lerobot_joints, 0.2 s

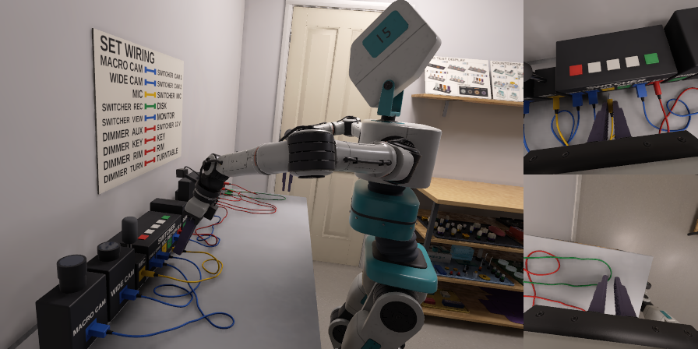R joints 106 66 -116 100 94 -77 110, 447 -376 54, 0 0 -100, -98 -22 0, 16. L joints 103 58 -118 94 78 -58 52, 571 373 48, 36 8 -93, 20 -98 0, 11. Torso joints 373. Base. Camera 146 1069 468, 28 -93 -23, -95 -31 9
{"right_j1.pos": 105.9, "right_j2.pos": 65.8, "right_j3.pos": -116.5, "right_j4.pos": 100.4, "right_j5.pos": 94.4, "right_j6.pos": -77.4, "right_j7.pos": 109.9, "right_grip.pos": 12, "left_j1.pos": 102.7, "left_j2.pos": 57.8, "left_j3.pos": -118.2, "left_j4.pos": 93.7, "left_j5.pos": 77.9, "left_j6.pos": -57.9, "left_j7.pos": 52.5, "left_grip.pos": 9, "t1.pos": 373.1, "forward.pos": 0.0, "left.pos": 0.0, "turn_left.pos": 0.0}

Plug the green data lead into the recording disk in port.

{"right_j1.pos": 103.0, "right_j2.pos": 65.6, "right_j3.pos": -117.0, "right_j4.pos": 100.1, "right_j5.pos": 92.6, "right_j6.pos": -74.2, "right_j7.pos": 111.5, "right_grip.pos": 12, "left_j1.pos": 102.2, "left_j2.pos": 56.9, "left_j3.pos": -117.8, "left_j4.pos": 91.5, "left_j5.pos": 78.8, "left_j6.pos": -57.6, "left_j7.pos": 51.2, "left_grip.pos": 0, "t1.pos": 373.0, "forward.pos": -0.1, "left.pos": 0.0, "turn_left.pos": 0.0}
